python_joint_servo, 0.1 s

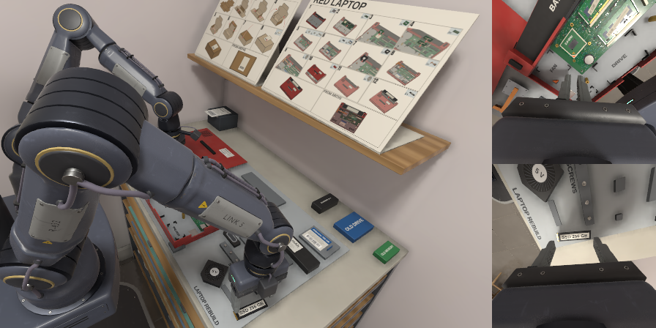R joints 30 19 3 107 -26 47 -92, 382 -407 53, 0 0 -100, 99 -15 0, 75. L joints 0 33 28 110 -40 57 -1, 407 91 81, 0 0 -100, -80 -60 0, 12. Torso joints 458. Base. Camera 134 -632 620, 53 64 -55, 81 -58 10
right.servo_j([0.530, 0.334, 0.051, 1.870, -0.447, 0.819, -1.612])
right.gripper.move(0.075)
left.servo_j([0.005, 0.578, 0.485, 1.914, -0.701, 0.995, -0.022])
left.gripper.move(0.012)
torso.move(0.458)
base.move(0.000, 0.000, 0.000)

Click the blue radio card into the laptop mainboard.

right.servo_j([0.530, 0.335, 0.051, 1.870, -0.448, 0.817, -1.611])
left.servo_j([0.170, 0.550, 0.564, 1.928, -0.740, 1.014, -0.408])
left.gripper.move(0.025)
